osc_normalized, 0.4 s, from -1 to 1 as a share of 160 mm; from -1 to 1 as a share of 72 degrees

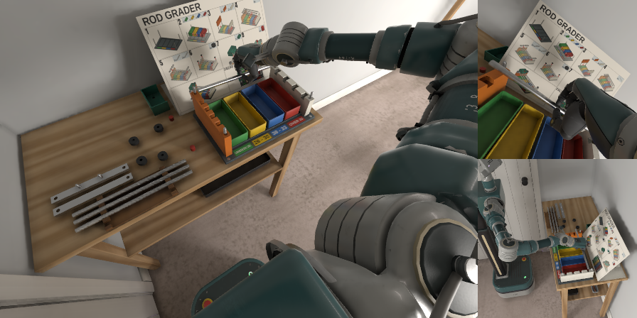R 594 -353 122, 23 11 -97, 97 4 24, 1, tips 18 35 106, 18 57 108, 6 45 63, -10 43 57, -22 42 51. Base. Head -32 59. Camera 111 -42 562, 44 -27 -86, -53 -85 0

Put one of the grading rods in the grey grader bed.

[-0.006, -0.006, -0.038, -0.011, 0.000, 0.016, 1.00, 0.000, 0.000, 0.000, 0.000, 0.000, 0.000, 0.000, 0.000, 0.000, 0.000, 0.000, 0.000, 0.000, 0.000, 0.000, 0.000, 0.000, 0.000, 0.000, 0.000]
